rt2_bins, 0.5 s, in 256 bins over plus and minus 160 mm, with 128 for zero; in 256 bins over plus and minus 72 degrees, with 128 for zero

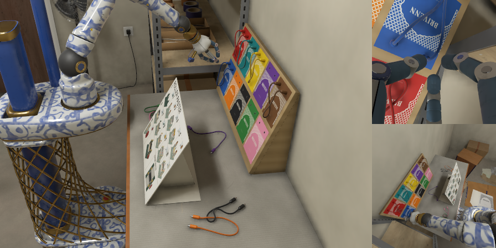R 671 217 203, 64 15 -75, -15 99 8, 21, tips 0 -19 146, 16 9 147, -16 9 146. Base. Camera 331 -1384 963, 10 81 -57, 99 -13 -1

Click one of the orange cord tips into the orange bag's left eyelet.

0 120 127 133 142 146 112 216 128 128 128 128 128 128 128 128 128 128 128 128
